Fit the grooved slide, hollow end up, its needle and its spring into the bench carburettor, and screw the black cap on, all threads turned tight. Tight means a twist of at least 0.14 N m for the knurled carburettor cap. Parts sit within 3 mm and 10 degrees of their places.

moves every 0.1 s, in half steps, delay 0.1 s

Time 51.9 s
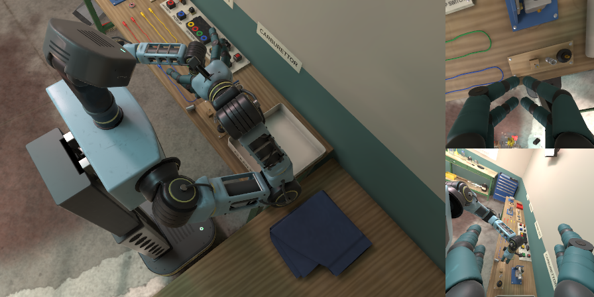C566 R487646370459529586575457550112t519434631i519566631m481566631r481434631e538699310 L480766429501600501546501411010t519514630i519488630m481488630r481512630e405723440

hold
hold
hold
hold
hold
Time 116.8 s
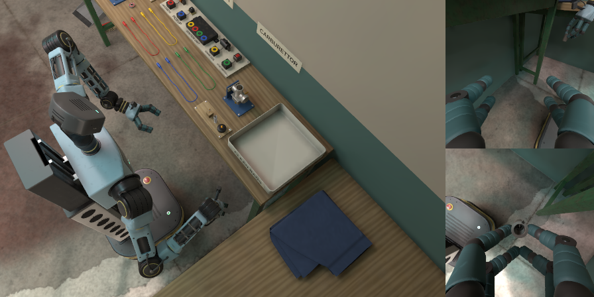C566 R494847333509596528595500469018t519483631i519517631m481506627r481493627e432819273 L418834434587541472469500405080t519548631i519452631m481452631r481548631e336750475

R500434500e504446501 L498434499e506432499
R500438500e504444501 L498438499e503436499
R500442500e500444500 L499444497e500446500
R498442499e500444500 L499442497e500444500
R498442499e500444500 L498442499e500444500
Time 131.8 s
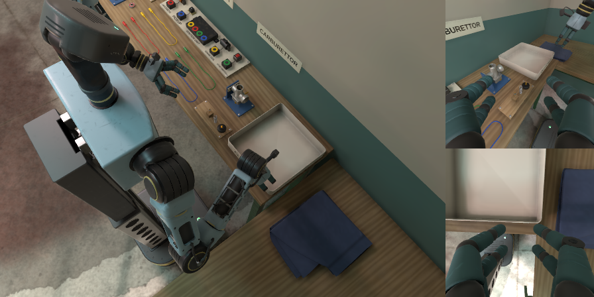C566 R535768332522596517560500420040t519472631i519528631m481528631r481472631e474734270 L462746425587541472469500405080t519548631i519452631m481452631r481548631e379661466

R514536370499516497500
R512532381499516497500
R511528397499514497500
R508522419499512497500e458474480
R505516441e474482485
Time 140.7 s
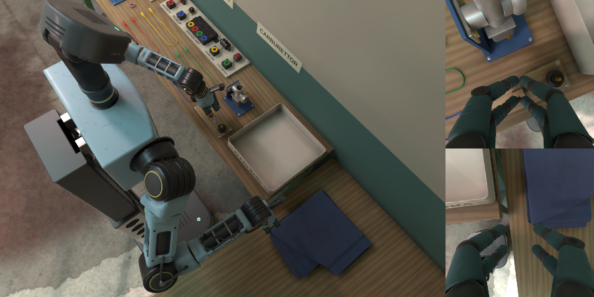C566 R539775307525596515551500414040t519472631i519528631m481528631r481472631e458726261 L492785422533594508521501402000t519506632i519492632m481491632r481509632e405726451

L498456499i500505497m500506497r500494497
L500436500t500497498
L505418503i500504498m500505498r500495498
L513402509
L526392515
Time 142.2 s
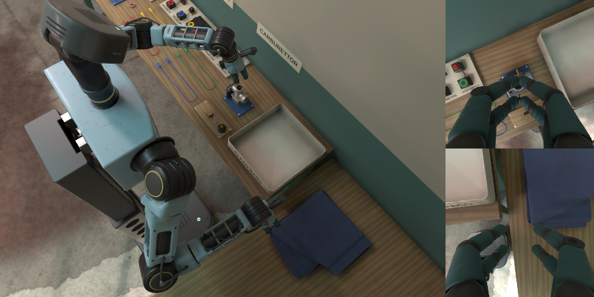C566 R539775307525596515551500414040t519472631i519528631m481528631r481472631e458726261 L522754438532595507521500402000t519505631i519492630m481492631r481508631e431714452

hold
hold
hold
hold
hold
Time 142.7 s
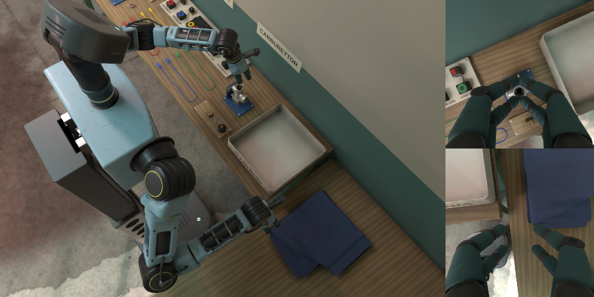C566 R539775307525596515551500414040t519472631i519528631m481528631r481472631e458726261 L523757439533594508521501402000t519505631i519492630m481492631r481508631e431715451

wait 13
L497502501
L498514499
L500526500
L500534500
L498536499
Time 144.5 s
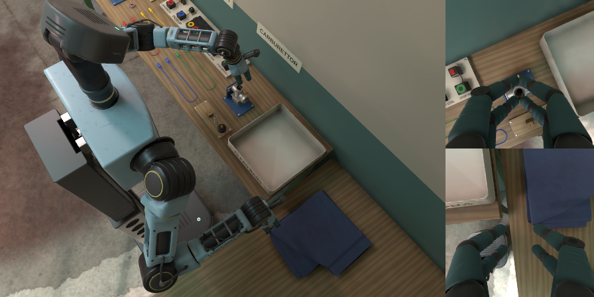C566 R539775307525596515551500414040t519472631i519528631m481528631r481472631e458726261 L523759439533594508521501402000t519505631i519492630m481492631r481508631e431716451

L498534499
L496532499
L497532501
L497528501
L497518501
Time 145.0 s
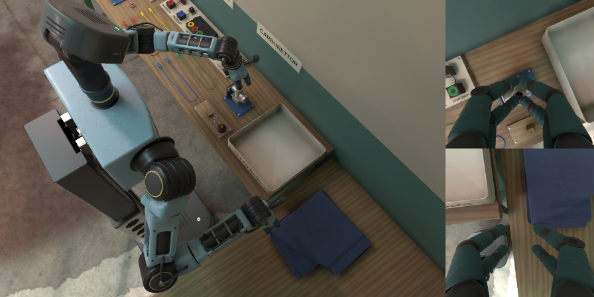C566 R539775307525596515551500414040t519472631i519528631m481528631r481472631e458726261 L523767439532594507521501402000t519505631i519492630m481492631r481508631e430718449

L497510501
Li500503499
hold
hold
Lt500499499
Lt500503500i500499500m500500499r500500499
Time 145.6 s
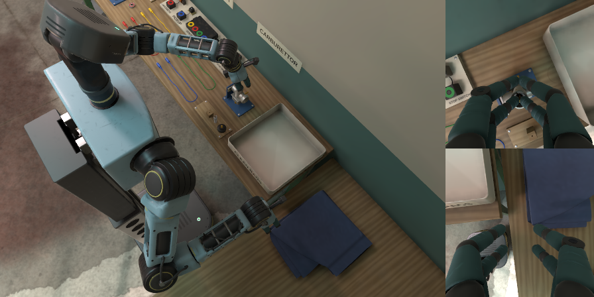C566 R539775307525596515551500414040t519472631i519528631m481528631r481472631e458726261 L523769439533594508521501402000t519505631i519492630m481492631r481508631e430718449

Lt500511501i500492501m500493500r500507500
Lt500515501i500487501m500488500r500512500
Lt500513500m500489500r500512500
Lt500506500m500489501r500512501
Lm500490501r500512501
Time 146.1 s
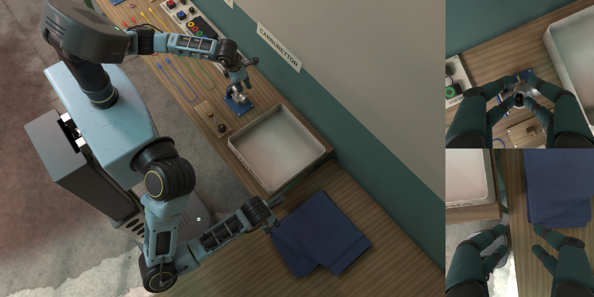C566 R539775307525596515551500414040t519472631i519528631m481528631r481472631e458726261 L523769439533594508521501402025t519521631i519480631m481482631r481519631e430718449

Lm500496501r500503501
L497496501m500499500
L497482501m500501500r500498500
L495468497
L482458483500502500500
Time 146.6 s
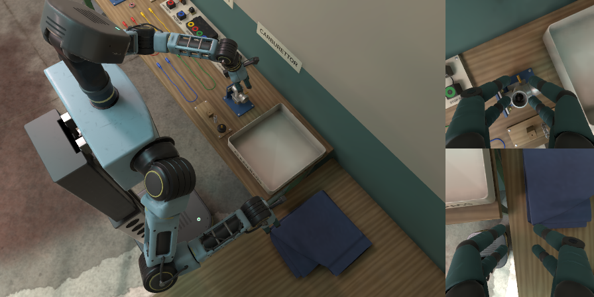C566 R539775307525596515551500414040t519472631i519528631m481528631r481472631e458726261 L523766438533594508521501402026t519521631i519479631m481478631r481522631e430717450

L464458467500504500500m500501500
L441472444500506500500e466512508
L422492429500508500500e453522505
L413510418498510499500
L413524418497510501500
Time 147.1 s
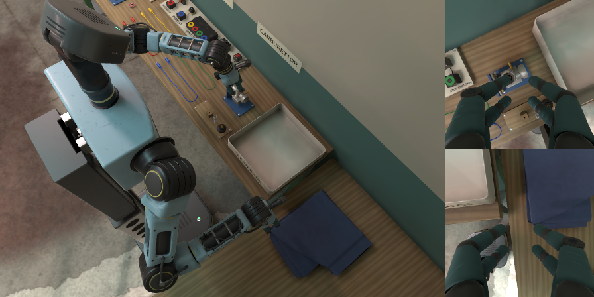C566 R539775307525596515551500414040t519472631i519528631m481528631r481472631e458726261 L512762427534594506517501401026t519521631i519479631m481479631r481522631e423720452

L419546422499510502500
L431564435499508502500
L447576450
L463576466
L477564480500502500500
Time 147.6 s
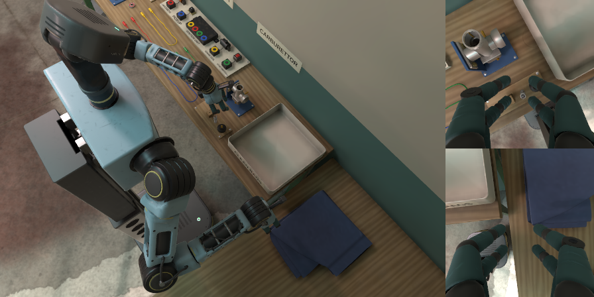C566 R539775307525596515551500414040t519472631i519528631m481528631r481472631e458726261 L499775415533594504512500401026t519521631i519479631m481479631r481522631e414725450

L488550489500502500500
L493530496
hold
hold
hold
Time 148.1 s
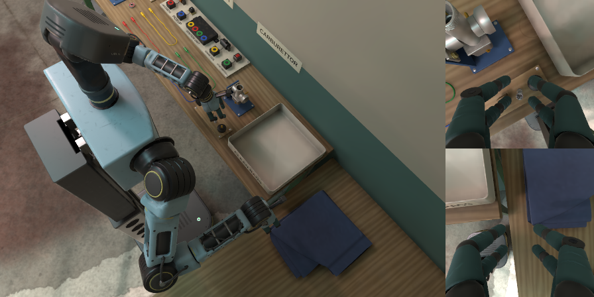C566 R539775307525596515551500414040t519472631i519528631m481528631r481472631e458726261 L498781413533594504511500401026t519521631i519479631m481479631r481522631e413727448

hold
L498514499t500497499i500504499m500503499r500497499
L498528499t500494498i500509497m500508498r500492498
L498536499t500498499i500503499m500502499r500498499
L497536501t500496499i500506498m500506498r500494498
L497524501t500502501i500497501m500498501r500501501
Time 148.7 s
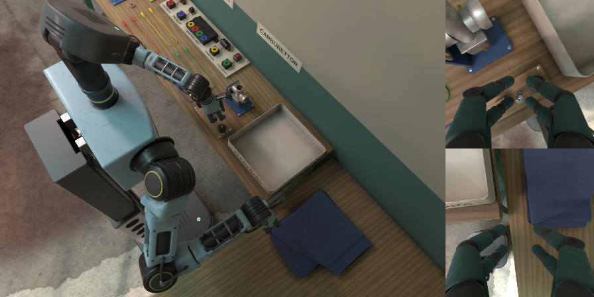C566 R539775307525596515551500414040t519472631i519528631m481528631r481472631e458726261 L498787413533594504511500401016t519517630i519484630m481483630r481517630e412728447

hold
hold
Li500498501
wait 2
Lt500495500i500505500m500504500r500496500
hold
Lt500495500i500505500m500504500r500496500
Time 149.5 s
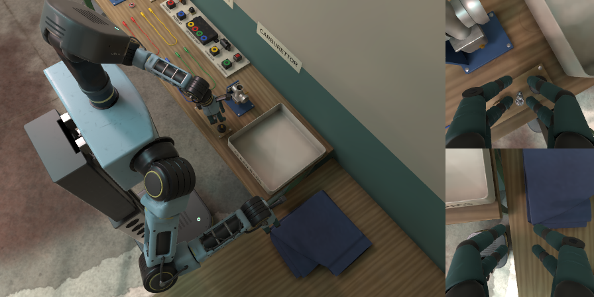C566 R539775307525596515551500414040t519472631i519528631m481528631r481472631e458726261 L498788413533594504511500401017t519516631i519483631m481483631r481516631e412728447

Lt500495500i500505500m500504500r500496500
Lt500495500i500505500m500504500r500496500
Lt500495500i500505500m500499500r500501500
Lt500495500i500505500m500499500r500501500
Lt500495500i500505500
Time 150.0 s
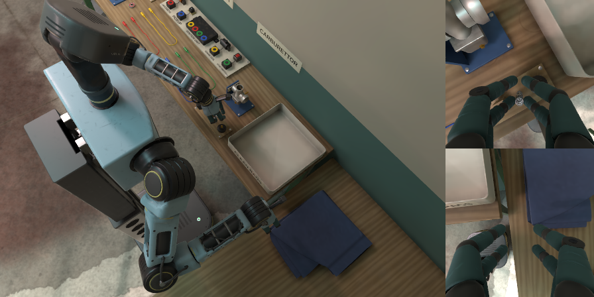C566 R539775307525596515551500414040t519472631i519528631m481528631r481472631e458726261 L498788413533594504511500401002t519508631i519491631m481485631r481514631e412728447

Lt500498500i500503500m500501500r500499500
Lt500497499i500505498m500507498r500493498
L497492501t500497498i500506497
L497478501
L499456502m500506498
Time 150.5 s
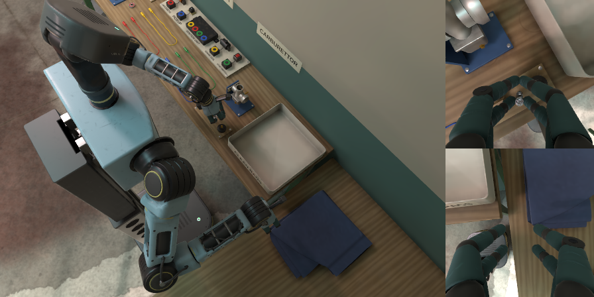C566 R539775307525596515551500414040t519472631i519528631m481528631r481472631e458726261 L498787413533594504511500401000t519506631i519493631m481487631r481513631e412728447

L501436503e503490509
L504416508
L511400512
L522392522
L532392531
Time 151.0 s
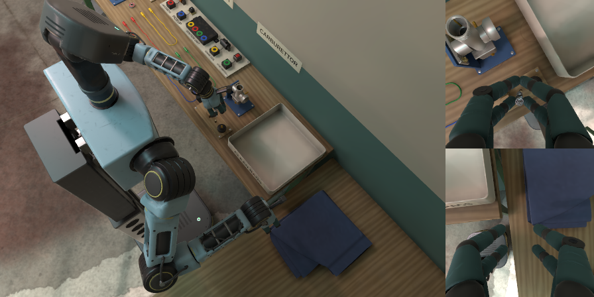C566 R539775307525596515551500414040t519472631i519528631m481528631r481472631e458726261 L499772415534594504511500401000t519506631i519493631m481487631r481513631e415724451

L544406546i500504498
L560426561
L571452574
L579472579t500498499i500504498
L574490576e545482494
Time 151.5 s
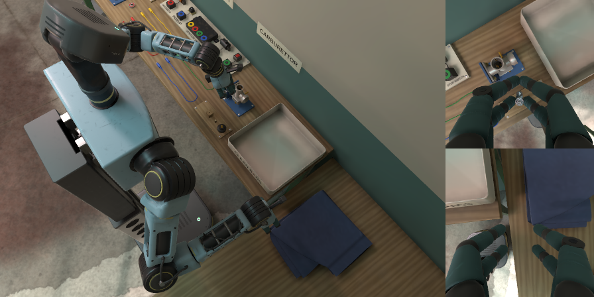C566 R539775307525596515551500414040t519472631i519528631m481528631r481472631e458726261 L513756428533594504511500401000t519506631i519493631m481487631r481513631e424717453

L566502568
L549514549
L529524532
L513524516
L503518507
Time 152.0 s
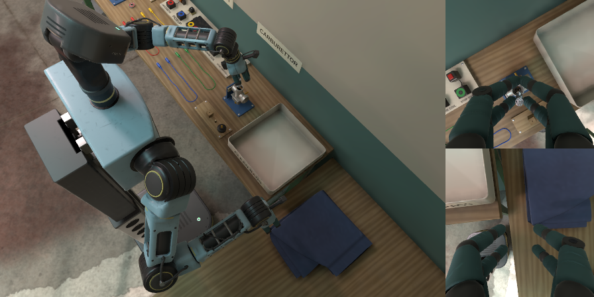C566 R539775307525596515551500414040t519472631i519528631m481528631r481472631e458726261 L523758438533594503511500401000t519506631i519493631m481487631r481513631e430715452

Li500503498
hold
hold
hold
L496502499
L496506499
